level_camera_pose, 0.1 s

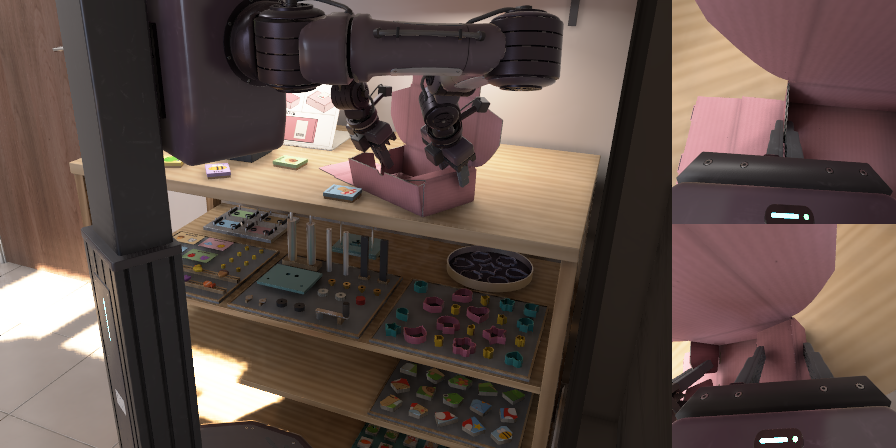R 246 434 1258, 28 80 54, 55 33 -77, 54. L 118 466 1423, 43 85 32, 60 0 -80, 2. Base. Camera 506, 0 40 92, 100 0 0
R562608565528580554555533423054 L530617606543585532560500420002 B500500500

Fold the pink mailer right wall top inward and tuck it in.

R561612565534583544557519420054 L530617606543585532560500420000
